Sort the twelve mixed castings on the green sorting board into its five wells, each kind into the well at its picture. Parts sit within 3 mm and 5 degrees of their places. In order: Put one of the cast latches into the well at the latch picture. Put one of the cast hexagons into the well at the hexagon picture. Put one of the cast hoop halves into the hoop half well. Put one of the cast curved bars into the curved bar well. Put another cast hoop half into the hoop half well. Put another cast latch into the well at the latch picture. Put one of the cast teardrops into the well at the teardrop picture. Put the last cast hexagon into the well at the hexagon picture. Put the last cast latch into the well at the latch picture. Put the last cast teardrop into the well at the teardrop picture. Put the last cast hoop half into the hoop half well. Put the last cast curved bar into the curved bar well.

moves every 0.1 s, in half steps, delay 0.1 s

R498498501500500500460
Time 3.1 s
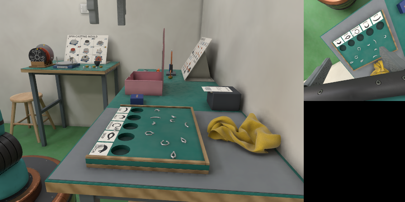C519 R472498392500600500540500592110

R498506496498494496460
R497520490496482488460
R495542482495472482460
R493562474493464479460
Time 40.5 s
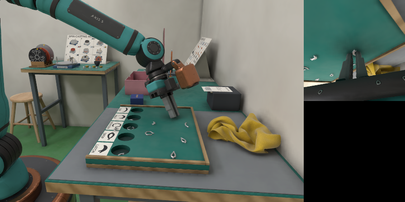C519 R520570411537586465568500573004

R497498499
R497492499
R497484499
R496474497
R494466492
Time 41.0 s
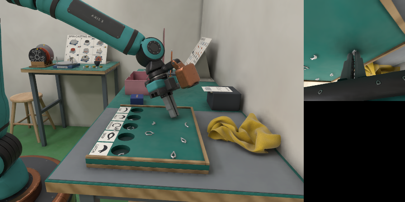C519 R520569411537586465568500573004

R493468490
hold
hold
hold
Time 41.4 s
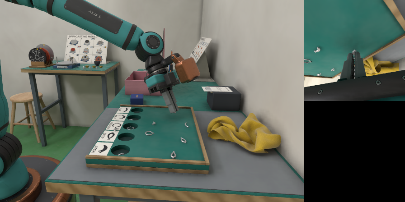C519 R519565410537586465568500573004

hold
R483494482501502497500
R466490462503504496500
R446486434504508495500
R432484416506510494500
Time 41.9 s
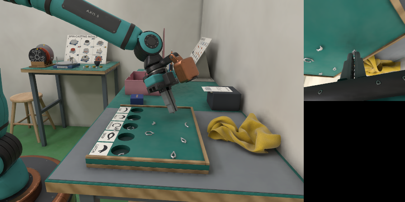C519 R517564406538586465569499572004

R424488405506510494500
R422490401505510493500
R419494400505510493500
R421498399505510493500
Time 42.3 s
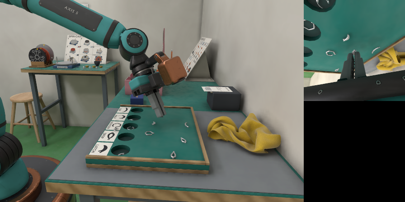C519 R505563391539586466573494568004

R419502400505512493500
R419508400505512493500
R424510405505512493500
R429514411503510494500
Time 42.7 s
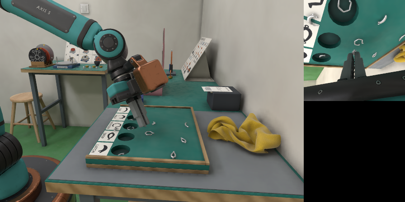C519 R492564375540585467577488563004

R442512426503510494500
R455512445502510495500
R471516468503508496500
R485524485
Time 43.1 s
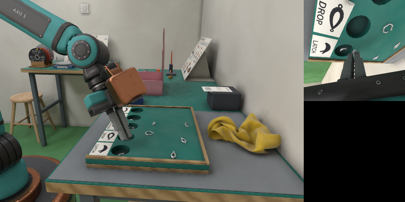C519 R483566363542585467579484559004

R494526494
R497526499500502500500
R498520501
R498514501
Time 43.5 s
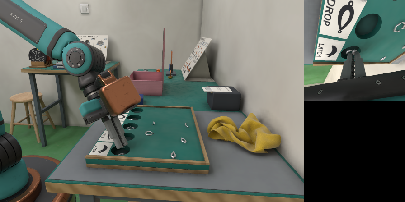C519 R482570361541585467580483557004

R498508501
R500504500499500498505
hold
hold
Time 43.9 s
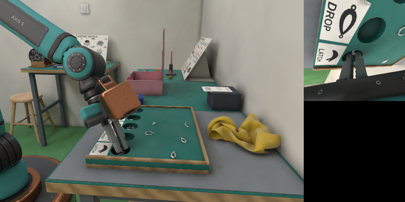C519 R482572361542585466581483557008

R498498501
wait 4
R499498503
hold
hold
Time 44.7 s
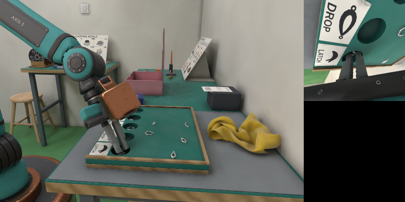C519 R482572362542584466580483557008

hold
R498478501
R503458501
R521450505500506504500
R546458509499514507500
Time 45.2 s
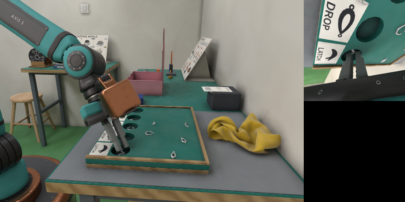C519 R483569362542584466580483557008

R579466517498520510500
R603470522498524513512
R617474528496526514500
R623484530496526514500
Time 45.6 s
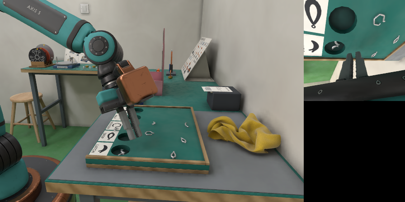C519 R495563364533586461587488548008

R619496527496526514500
R611506525498524513500
R590510520499522512500
R568508516499520512500
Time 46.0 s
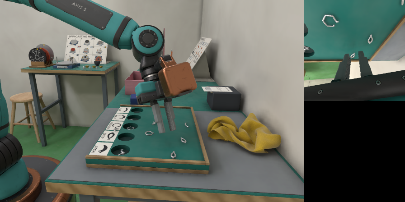C519 R515563369520588456594496534020

R540504511
hold
R504498500500502500500
hold
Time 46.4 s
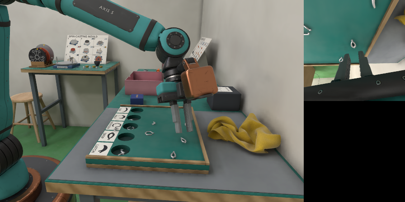C519 R522564371513588455596501528020

hold
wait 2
R497510499
R499522498500502500500
R499532498
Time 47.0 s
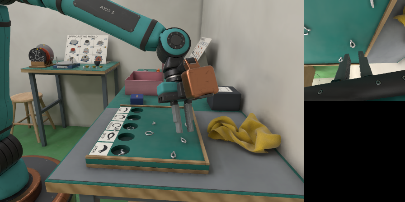C519 R522565371513588455596500527020

R500530500
R498522501
hold
R497504499
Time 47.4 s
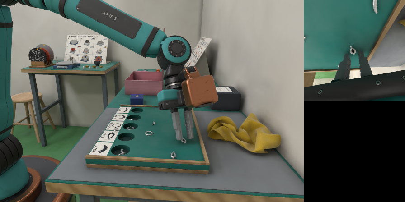C519 R522570371512588454596500527020

R497500499
R497500499500500500497
hold
R497498499500500500497
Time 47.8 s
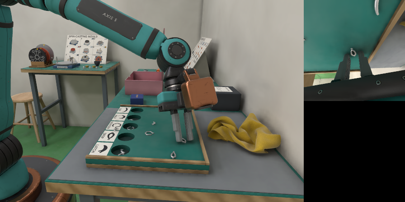C519 R522570370512588454596500527017

hold
R497498499500500500497
hold
R497498499500500500497
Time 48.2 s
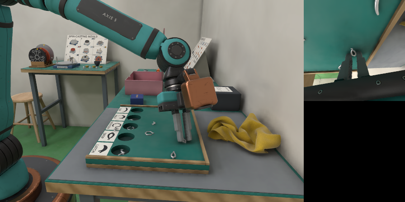C519 R522570370512588454596500527012

hold
hold
R498490501
R498480501
R494468501
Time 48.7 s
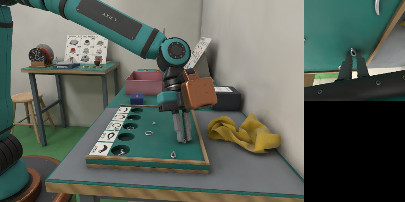C519 R522570371512588454596500527011

R488464502
R487472500
hold
hold
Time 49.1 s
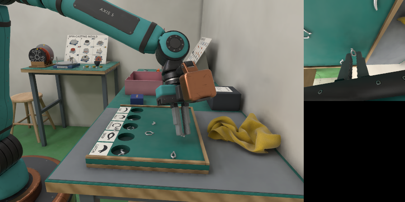C519 R521565371512588454596500527011

hold
R477494503498500510500
R451490506495498521500
R419484509491496530500
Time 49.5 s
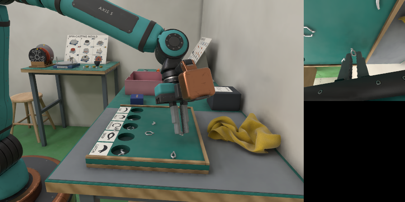C519 R518564371508588454596505527011

R395484511490496532500
R378488513491496534500
R373496513491498534500
R376504514490498532500
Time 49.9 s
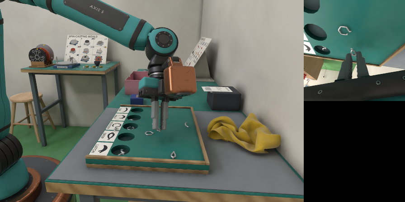C519 R500563373494586449593524529011

R385510514491498530500
R405512513493496522500
R427512507
R454516504
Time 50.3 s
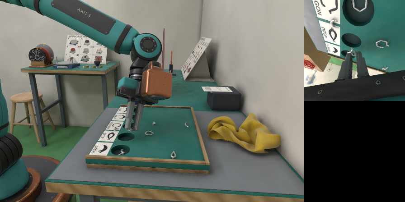C519 R484565375484582445588537529011

R476522502
R491526500
R496526500
R498520501
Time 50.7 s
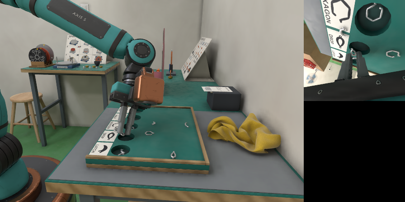C519 R481569375483582445588538529011

R498512501
R500506500
R499504498500498500504
hold
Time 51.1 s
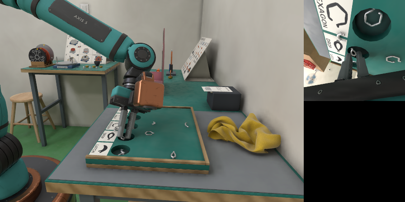C519 R481571375483582445588538529016

R497500499
hold
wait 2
R498478501
R501462502501500497500
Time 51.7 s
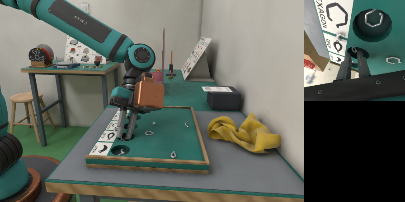C519 R481571375483582445588538530015

R509456504506496486500
R522464507511490474500
R538472511515486465500
R551478516518482461494
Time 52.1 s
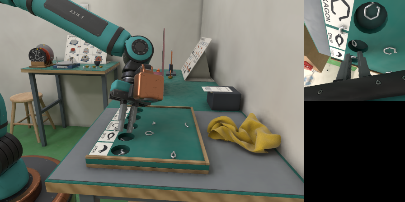C519 R483565376492585447590529533015

R561486520519480460500
R562492519520480462500
R552498517514482472500
R541500512508484482500
